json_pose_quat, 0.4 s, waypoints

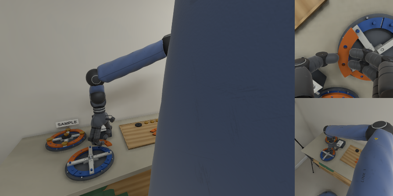R 753 96 61, -1 0 -100, -63 78 1, 21, tips 0 -23 159, 15 21 160, -15 21 160. Base. Camera 64 229 491, 82 -51 -26, -53 -85 -1
{"arm": {"position": [0.753, 0.096, 0.061], "rotation": [0.005, 0.335, -0.942, -0.001], "gripper": 0.021, "thumb": [0.000, -0.023, 0.159], "index": [0.015, 0.021, 0.160], "middle": [-0.015, 0.021, 0.160]}, "base": [0.000, 0.000, 0.000]}

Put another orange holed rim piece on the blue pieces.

{"arm": {"position": [0.753, 0.102, 0.036], "rotation": [0.000, 0.334, -0.943, -0.003], "gripper": 0.007, "thumb": [0.000, -0.016, 0.155], "index": [0.015, 0.014, 0.157], "middle": [-0.015, 0.015, 0.158]}}
